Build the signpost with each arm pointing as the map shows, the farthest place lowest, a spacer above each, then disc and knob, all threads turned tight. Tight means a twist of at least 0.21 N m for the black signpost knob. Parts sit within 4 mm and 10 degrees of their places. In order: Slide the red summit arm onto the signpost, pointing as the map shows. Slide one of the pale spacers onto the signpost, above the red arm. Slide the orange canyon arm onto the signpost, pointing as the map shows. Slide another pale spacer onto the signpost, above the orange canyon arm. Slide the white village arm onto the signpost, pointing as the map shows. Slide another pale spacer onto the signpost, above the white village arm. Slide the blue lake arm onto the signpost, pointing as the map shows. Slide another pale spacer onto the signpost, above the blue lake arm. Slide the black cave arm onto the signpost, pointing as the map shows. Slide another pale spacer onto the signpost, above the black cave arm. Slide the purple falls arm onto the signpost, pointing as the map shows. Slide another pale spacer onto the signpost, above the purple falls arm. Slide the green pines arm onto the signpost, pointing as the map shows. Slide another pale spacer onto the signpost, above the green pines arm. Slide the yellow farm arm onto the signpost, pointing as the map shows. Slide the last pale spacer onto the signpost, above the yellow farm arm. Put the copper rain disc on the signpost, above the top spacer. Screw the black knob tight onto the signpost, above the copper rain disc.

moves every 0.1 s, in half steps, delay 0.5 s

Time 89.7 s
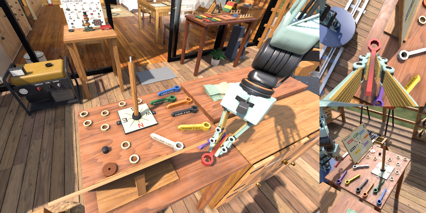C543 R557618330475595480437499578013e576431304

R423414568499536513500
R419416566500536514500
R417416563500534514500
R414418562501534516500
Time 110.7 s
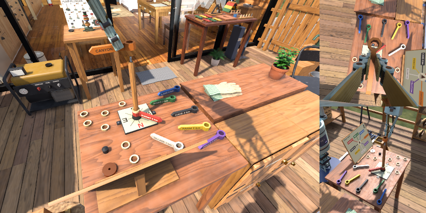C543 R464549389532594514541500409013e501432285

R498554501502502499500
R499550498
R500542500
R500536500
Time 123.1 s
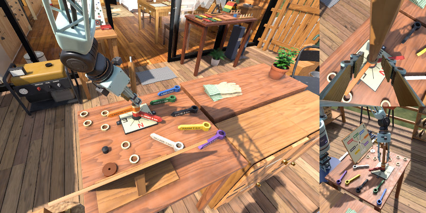C543 R471613389529586543581502442056e490447293

R567558443488574511496
R589564450489582515500
R603560455490588517500
R609550460493590517500
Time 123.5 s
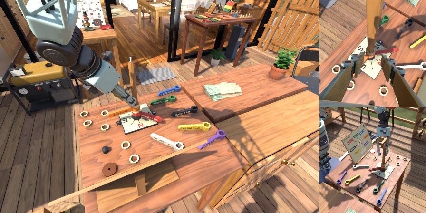C543 R468607379531586540577502436052e488442287

R604544467495586518500
R588540472497574517500
R567538480500560514497
R542534487500544510500
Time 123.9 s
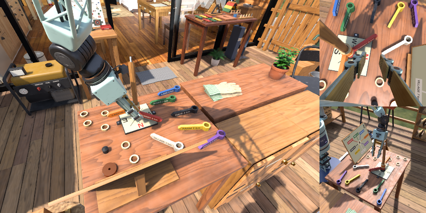C543 R484619365538591514529502404043e494447297

R523526491502526506500
R508514497501512502500
R502504499
R500500500500500500500
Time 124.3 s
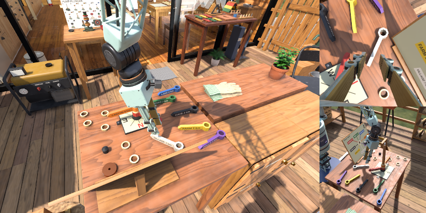C543 R502627359529596494476502403043e507448305

hold
hold
hold
hold
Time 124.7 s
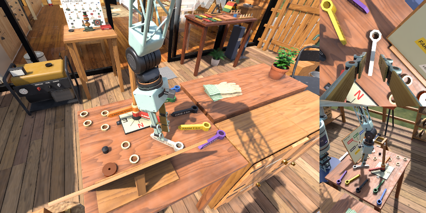C543 R508633356522597489454501411040e514450310

R502514499
R506530498
R509542496
R511542495
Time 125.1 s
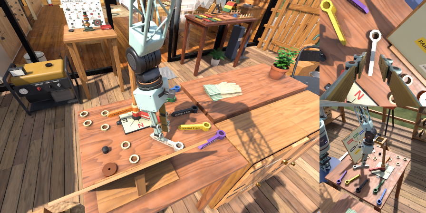C543 R508633356522597489454501411040e514449310

R508534497
R505524497500500500460
R503512498
R502504499
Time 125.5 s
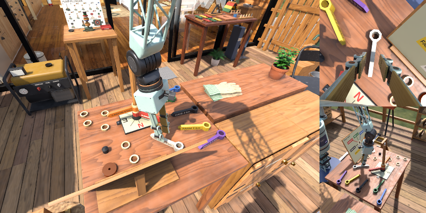C543 R509637356522597489454500411040e514453313

hold
hold
hold
hold
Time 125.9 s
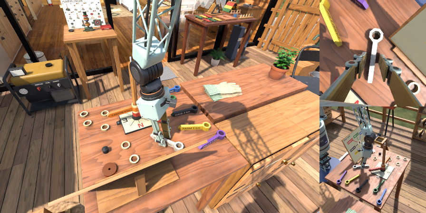C543 R510644355522597489454500411039e513457315

hold
R515496504
R532488507
R536472509
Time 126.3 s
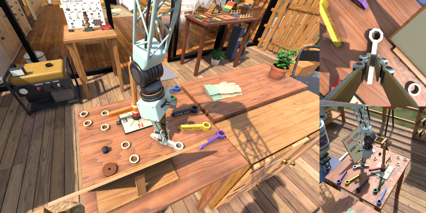C543 R511644355522597489454500411013e513457315

R527454508
R520438511499508498500
R514426520498514497500
R504410537495520493500
R493394553494524492500
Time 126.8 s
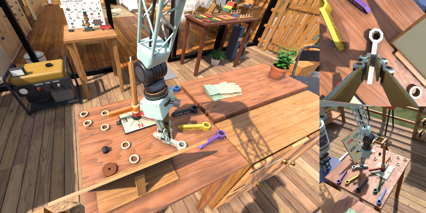C543 R515642356522597489454500411013e516456315

R480390565494524492500
R471390569494522492500
R463394570495520493500
R456396570495518493500
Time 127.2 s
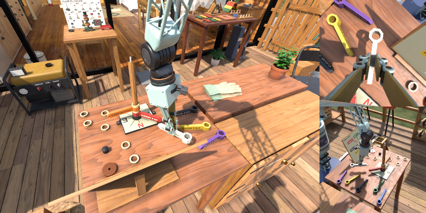C543 R519628360521597488448500415013e522447311

R451396569497518495500
R443400569498518497500
R438402565499516498500
R433404564500516500500
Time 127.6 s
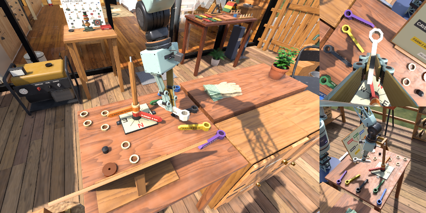C543 R515604374523595480434500425013e525443308

R428406560501516502500
R423408557505516504500
R413416554506518505500
R407422548506518505500
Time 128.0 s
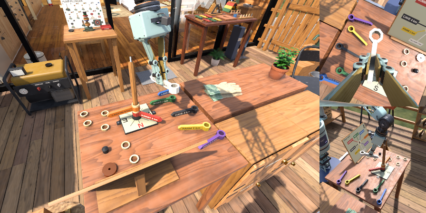C543 R502578390522594475423500436013e521448312

R410444539506518505500
R419464527508516504500
R439492518505514504500
R461512510502512503500
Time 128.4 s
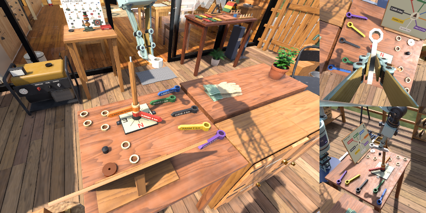C543 R486557403517595475416501446013e516457316

R482516505500508503500
hold
hold
hold
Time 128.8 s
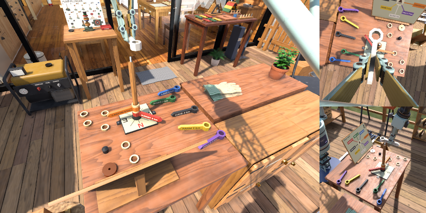C543 R469548410512597478410501456013e508468320

hold
hold
hold
hold
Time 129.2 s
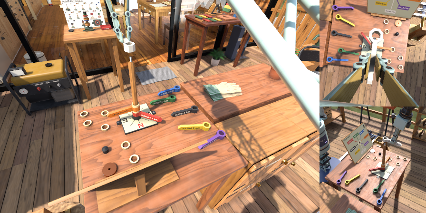C543 R467550410510597478409500460013e507471322

hold
R498520501499500498500
R498542501
R498554501
R502550499
R500544500
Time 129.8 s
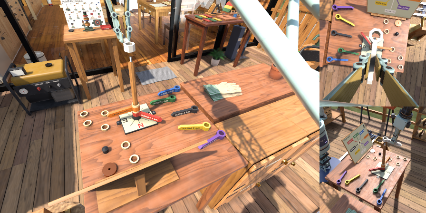C543 R467550410510597478409500459013e507470322

R500536500
R500534500
R500538500
R500560500500500500500
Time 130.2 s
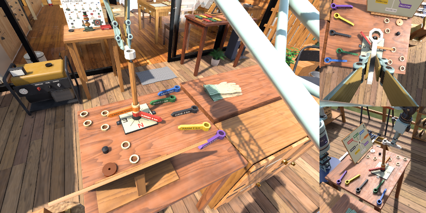C543 R467559410511597477409500459013e507473323

R500580500
R500594500
R500598500
R500600500
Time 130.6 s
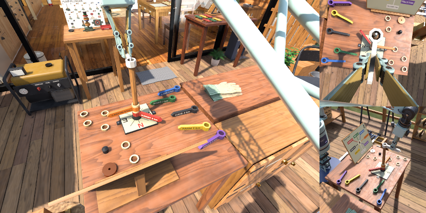C543 R467569410511597477409500459013e506474323

R500600500
R500596500
R500592500
R500570500
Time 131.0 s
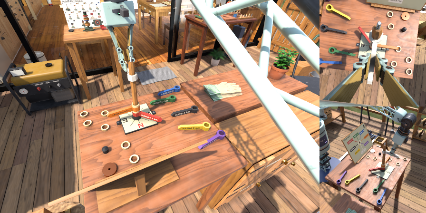C543 R467585410511596476409500459013e505478325

R500548500
R500530500
R500522500503500500521
R500510500
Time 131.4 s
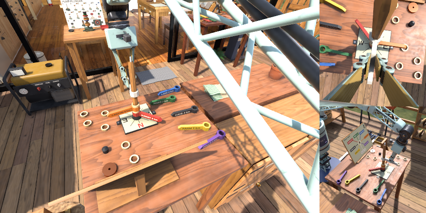C543 R467607410511596476409500459013e504486328

R498502501500500500500
hold
hold
hold
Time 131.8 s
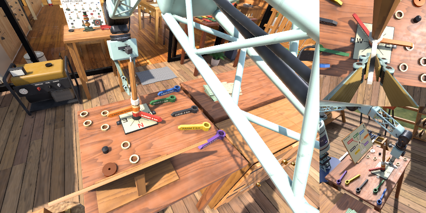C543 R467617410511597477409500459013e503491330

hold
hold
hold
R498482504
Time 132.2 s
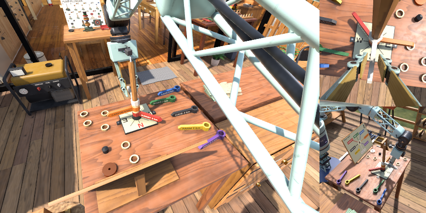C543 R467618411511597477409501459034e503492330

R497464510
R495452513500498500500
R492454513500492500503
R481458504499478498500
R470466492499464498510
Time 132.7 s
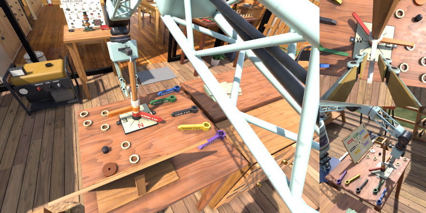C543 R467617411511597477409501459034e503492330

R450490474495450496500
R434510461494440495507
R416536454493428490500
R410550448492422486505
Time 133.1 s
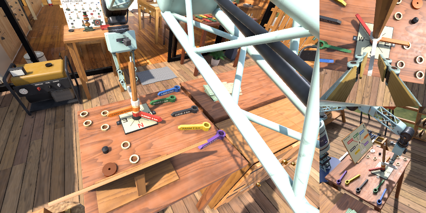C543 R465608413512597478411500455034e503491330

R407560455496418483500
R412566462497418482500
R422566472500422483500
R430570481503426483500
